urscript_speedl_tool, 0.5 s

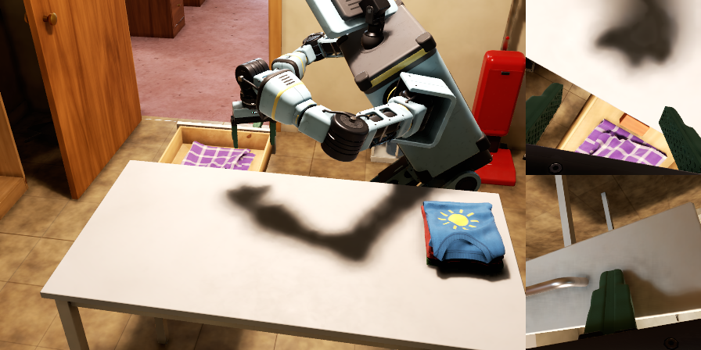R -42 1054 1823, -36 57 -74, 90 0 -44, 0. L -35 847 1411, 0 100 0, -99 0 -16, 94. Base. Camera 1813, -1 56 83, 100 1 0

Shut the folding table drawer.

speedl(in_tool([-0.040, 0.020, 0.059, 0.00, 0.00, 0.00]), a=5) # right
rq_move(255) # right
speedl(in_tool([0.000, 0.000, 0.000, 0.00, 0.00, 0.00]), a=5) # left
rq_move(37) # left
set_base([0.000, 0.000, 0.000])
